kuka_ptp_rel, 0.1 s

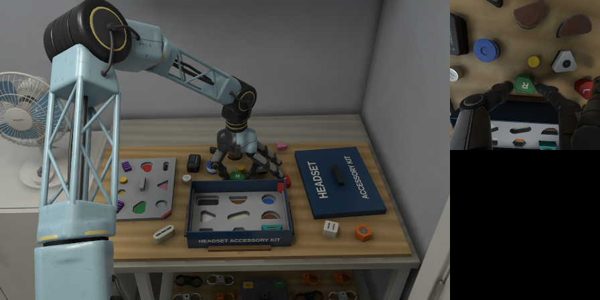R joints 5 51 -39 95 41 48 38, 663 -379 54, 0 0 -100, -19 -98 0, 43, tips 0 -35 177, 30 126 155, 0 31 179, -30 126 155. Torso joints 535. Base. Camera -302 -151 943, 77 -15 -63, -22 -98 -3

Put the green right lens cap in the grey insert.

PTP_REL {A1 -1.11, A2 -2.35, A3 0.32, A4 1.60, A5 -1.80, A6 -0.21, A7 -3.02}
GRIP(28.3)
